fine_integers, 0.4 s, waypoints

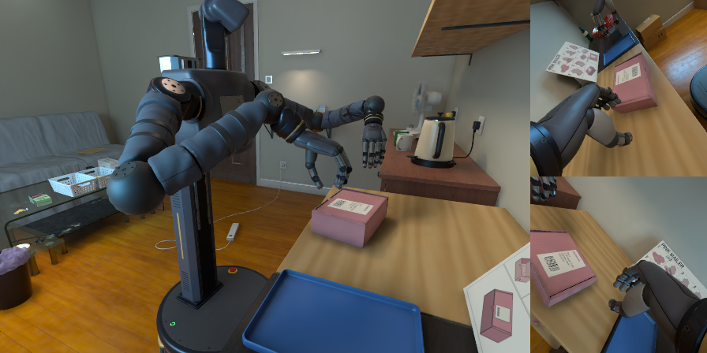R 494 -133 942, 16 7 -98, 89 41 18, 25, tips 15 27 125, 21 67 125, 4 67 125, -13 68 122, -27 69 109. L 503 245 904, 2 -8 -100, -25 96 -9, 63, tips 15 -8 124, 21 -86 125, 4 -85 125, -12 -86 122, -28 -88 109. Base. Camera 683 -730 1154, -50 81 -31, 86 52 -1
49352,-13278,94196,16397,25555,2261,2511,1468,2671,12460,2135,6652,12541,417,6712,12544,-1288,6754,12176,-2749,6926,10891,50348,24500,90426,-3955,31042,-1335,6293,1493,-778,12427,2067,-8602,12543,358,-8540,12498,-1221,-8598,12173,-2770,-8833,10926,0,0,0

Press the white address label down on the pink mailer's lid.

49272,-13475,94196,16442,25544,2259,2461,1468,2649,12444,2132,6624,12543,418,6652,12533,-1292,6771,12181,-2756,6908,10893,50290,24175,90536,-3951,31035,-1316,6279,1500,-788,12429,2071,-8587,12543,354,-8546,12494,-1218,-8614,12174,-2770,-8831,10927,1,0,-6
